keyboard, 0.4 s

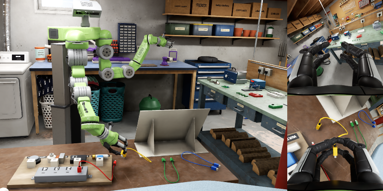R -85 622 1225, 57 71 41, 82 -44 -36, 0, tips 18 -1 142, 18 9 143, -18 11 146, -18 -11 146. L 237 139 2292, 76 10 65, 53 48 -70, 29, tips 18 23 147, 18 -23 146, -18 -23 146, -18 23 146. Base. Camera 726, 1 26 97, 100 -4 0

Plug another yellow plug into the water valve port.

R> a34 r9 s7 i18 e20 l8 thumb 0 -19 13 index 0 27 20 middle 0 24 21 ring 0 -25 21
